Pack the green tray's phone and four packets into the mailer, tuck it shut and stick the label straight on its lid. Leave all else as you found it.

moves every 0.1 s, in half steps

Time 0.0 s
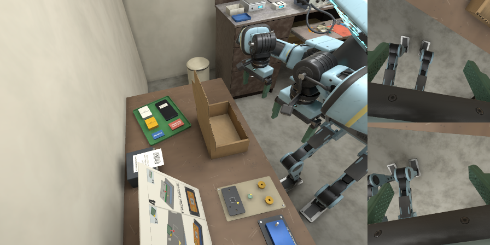C547 R564645428499600500452500588110e568618500 L572629356500600500452500588110e618587294

hold
R500496500 L500498500
R500490500e498496499 L500490500e494506500
R500480500e497488497 L502478499e492504500
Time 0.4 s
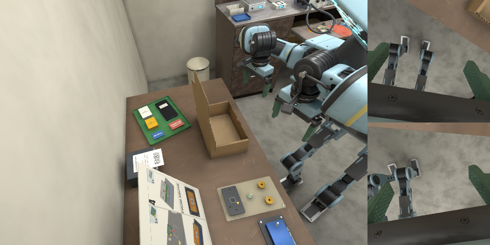C547 R564643428499600500452500588110e568618499 L572627356500600500452500588110e617587294

R500472500e499480498 L500470500e494494502
R500462500e497474497 L500464500e495486503
R500456500e497468495 L500456500e497480505
R500454500e494472493 L500454500e498478507
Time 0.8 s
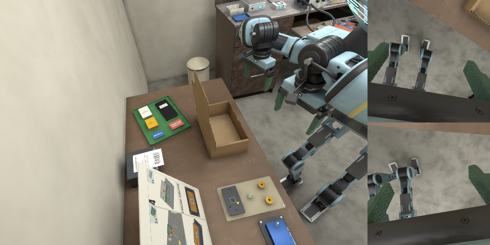C547 R564634428499600500452500588110e567612498 L573618356500600500452500588110e616584295

R500456500501500502500e494472493 L500456500e498476507
R500460500e499468498 L500460500e499472504
R500458500e499464498 L500458500499500502500e501468504
R500452500e499462496 L500454500e502466506
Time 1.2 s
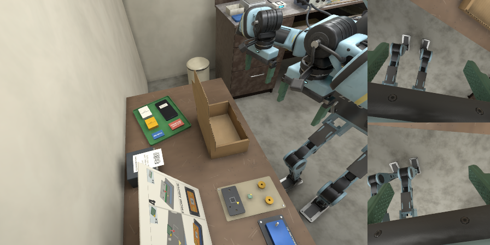C547 R564624428499600500452499588110e567605497 L573608356499600499452500588110e616578296

R500456500e501464498 L502456499500500500500e502466506
R500460500498500501500e502464499 L500458500e502466506
R500458500e502462499 L500458500e502464508
R500462500e501464498 L501462502e503468505
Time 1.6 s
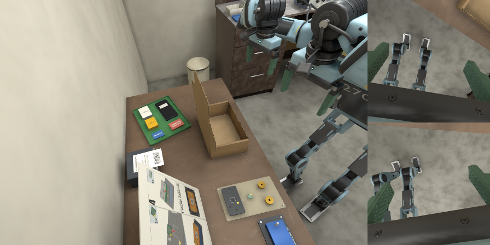C547 R564615428498600499452500588110e567596497 L573598356499600499452500588110e617570298

R502464499e501466498 L501464502e503470505
R500464500e501468498 L500462500e503470505
R500462500e501466498 L502462499e503468505
R500458500e504460499 L502460499e506464507
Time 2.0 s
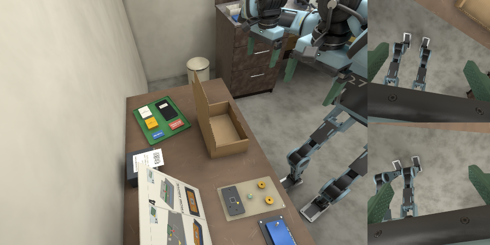C547 R564606428498600499452500588110e567589496 L573590356499600499452500588110e617563299

R500460500e504462499 L500460500499500502500e506464507
R500460500501500502500e506462500 L500460500e508464508
R500458500e509456502 L501456502e511458509
R502456499e511454501 L502456499e511458511
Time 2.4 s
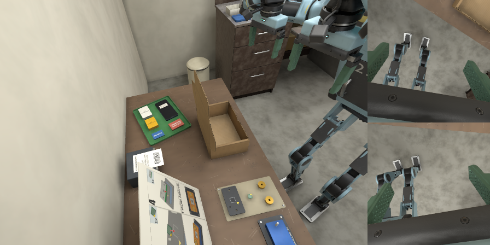C547 R564597428498600499452499588110e568580496 L573580356498600499452500588110e619554301

R502456499e511454501 L502456499e514458513
R500456500e513456501 L500456500e514458515
R500458500e513458501 L500460500e517462518
R500464500e515460502 L500466500e518468520
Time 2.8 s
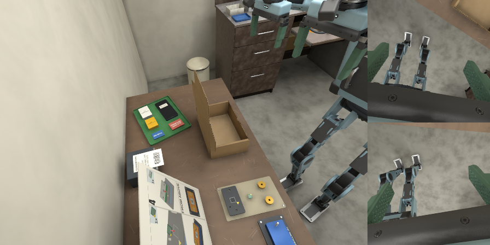C547 R564587428498600499452499588110e571570496 L573570356498600499452500588110e623545304

R500472500e519464503 L498474501501500498500e520472521
R499484498499500498500e515474502 L498486499e516486521
R498494499501500498500e508486500 L497496497e508502512
R498502501501500498500 L495506497501500498500e497514505
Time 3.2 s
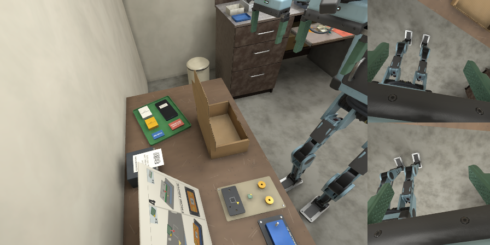C547 R564585428500600500452500588110e574564496 L573568356500600500452500588110e626542308

R498500499 L498504499
hold
L502490501
hold
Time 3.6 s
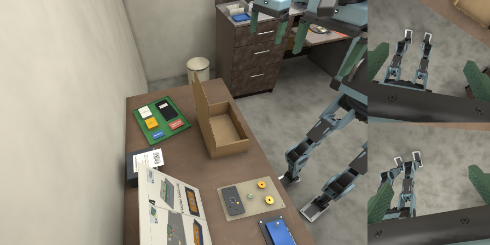C547 R564585428500600500452500588110e574564496 L572569356500600500452500588110e625544308

B501499499
B506496497
B514492493
B523486488
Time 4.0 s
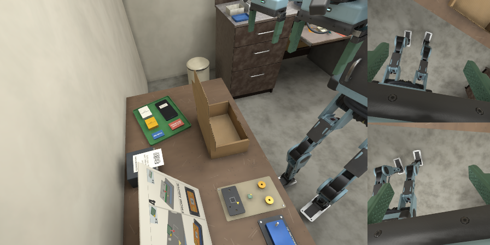C547 R560584430499600500453500588110e571564497 L568568358500600500454500589110e621543309

B531480483
B538475480
B544472477
B549469474
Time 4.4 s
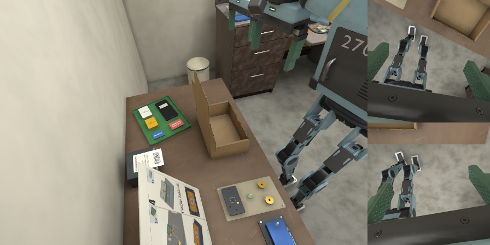C547 R541585439499600500459500591110e559564505 L544568366500600500460500591110e597543314

B552466472
B554465471
B555464470
B555464470
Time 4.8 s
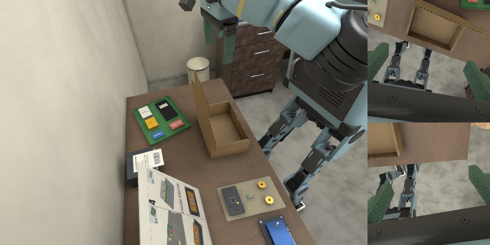C547 R517585453500600500468500595110e541564517 L513569381500600500468500595110e562543323

B553465471
B550468474
B545471476
B539475479
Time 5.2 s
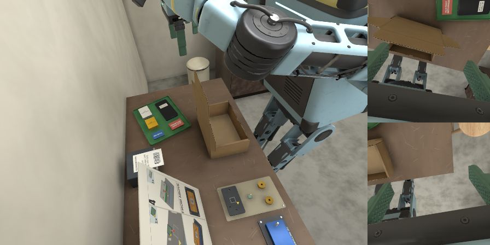C547 R496585468500600500475500597110e525564531 L487569396500600500476500597110e530543336

B533479482
B526484486
B517489491
B508495496
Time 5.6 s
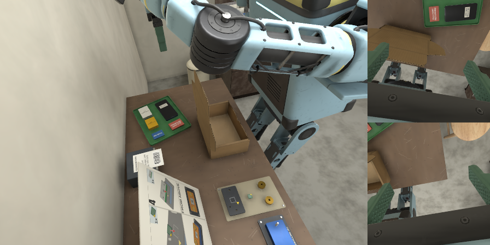C547 R487585476500600500479500598110e517564538 L475569404500600500479500598110e513543343

hold
hold
hold
hold
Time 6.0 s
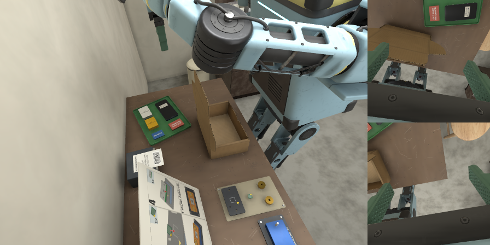C547 R488584475499600500479500598110e517564538 L476568404500600500479500598110e513543343

R496504499500498500500 L499504496500502500500
R491520488498484501500e500498500 L519516462500510500500e508496446
R483538476494470502500e500502500 L538528427500518500500e520486399
R478546471495464503500 L546534409500522500500e531478384
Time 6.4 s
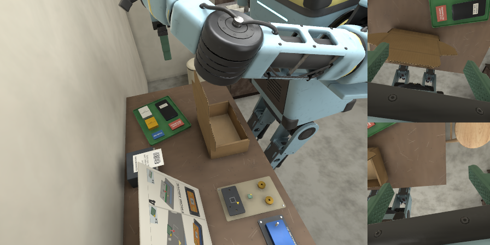C547 R485590472499600497464502593110e517564538 L481573394500600500489500599110e515542332

R478550471495462503500 L548538408501522498500e540480388
R476548473495462503500 L547538413501522498500e542496395
R477546475495462503500 L547536413499522498500
R478550473495462503500 L546540411499522498500
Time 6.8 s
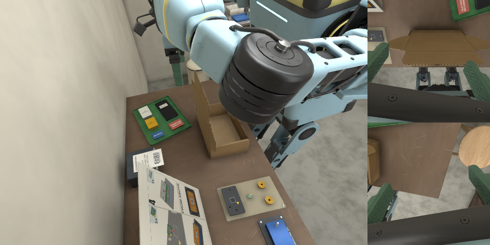C547 R480602466498600493438504579110e514569536 L491582374501600500506500600110e524542309

R478546471495464503500 L546538411500524500497
R478546473495464503500 L548540410499522498500
R476548473495462503496 L547538413499522498492
R476548473497462503500 L545538413500522500500e571528425
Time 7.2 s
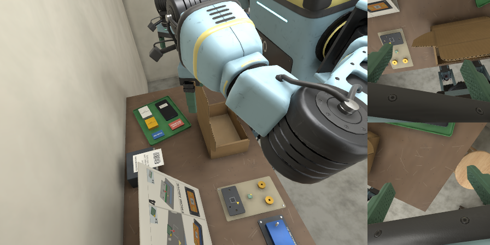C547 R475612460499599489418505557106e512574533 L502590354501600500523499597100e536550290

R476546473497464503494 L547540413500522500492e578526429
R476546473497464503500 L549540412499522498500e582528436
R476546473495462503495 L547540413499522498491e588528443
R474546474495462505500 L547540415498522501500e594526450
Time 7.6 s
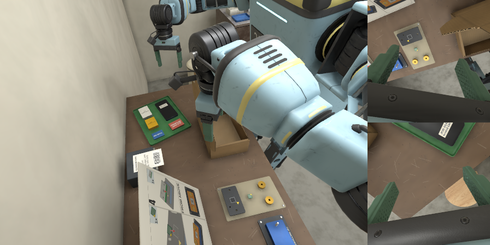C547 R469623454500599486405505531095e508580528 L512599335501600501540499592083e555556275

R474548474497464505495 L547542415498522501492e600522456
R476548473499464502500 L547542415499522498500
R476546473499462502495 L547542415499522498495
R478548473497462503500 L547542415500522500500
